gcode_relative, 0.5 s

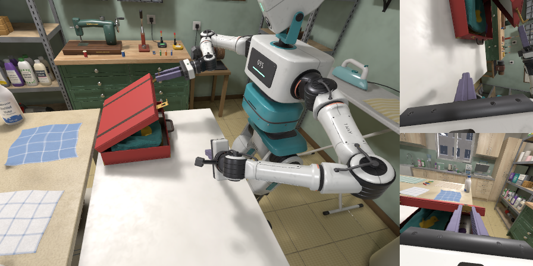R 536 -220 247, 97 -3 -25, -3 -100 0, 26. L 393 182 108, -2 -82 -58, -2 -58 82, 0. Base. Camera 618 729 681, -24 -74 -63, -96 26 7

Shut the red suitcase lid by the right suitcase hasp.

T1 G91 G1 X-31.7 Y0.5 Z-67.4 A0.0 B1.1 C0.1 S22.9
T2 G91 G1 X0.0 Y0.0 Z0.0 A0.0 B0.0 C0.0 S1.1
